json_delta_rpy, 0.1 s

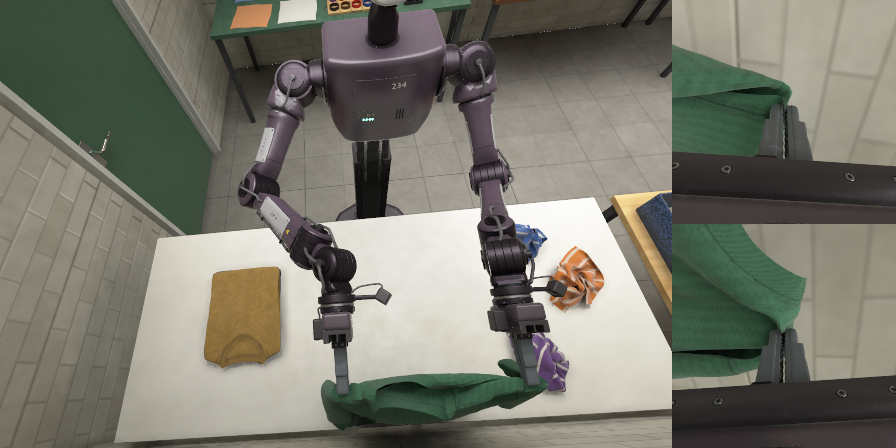R 791 -152 1404, 98 0 -18, 18 0 98, 2. L 795 169 1383, 98 0 -18, 18 0 98, 2. Base. Camera 790 -112 2014, -45 -5 -89, 6 99 -9

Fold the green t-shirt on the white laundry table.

{"right": {"position": {"x": -15.2, "y": 0.0, "z": -10.5}, "rotation": {"roll": 0.0, "pitch": 1.2, "yaw": 0.0}, "grip": 0.00}, "left": {"position": {"x": -14.6, "y": 0.5, "z": -10.2}, "rotation": {"roll": 0.1, "pitch": 1.2, "yaw": 0.0}, "grip": 0.01}}
